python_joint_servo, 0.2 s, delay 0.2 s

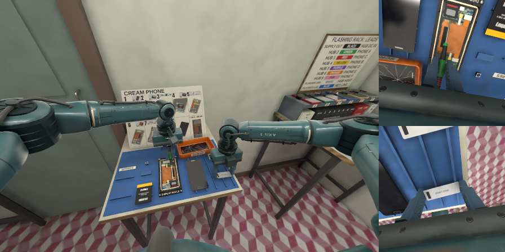R joints 85 50 -101 108 -91 82 -123, 402 -212 18, -13 -1 -99, 3 -100 0, 64. L joints 98 7 -109 72 109 -78 -118, 489 0 70, -11 -1 -99, -2 100 -1, 15. Torso joints 389. Base. Camera 115 -15 482, 80 -15 -58, -18 -98 0
right.servo_j([1.490, 0.868, -1.755, 1.890, -1.592, 1.425, -2.146])
right.gripper.move(0.064)
left.servo_j([1.703, 0.128, -1.897, 1.263, 1.899, -1.366, -2.059])
left.gripper.move(0.015)
torso.move(0.389)
base.move(0.000, 0.000, 0.000)

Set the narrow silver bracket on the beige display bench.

right.servo_j([1.487, 0.867, -1.758, 1.889, -1.595, 1.423, -2.144])
right.gripper.move(0.072)
left.servo_j([1.703, 0.128, -1.897, 1.262, 1.899, -1.367, -2.060])
left.gripper.move(0.000)
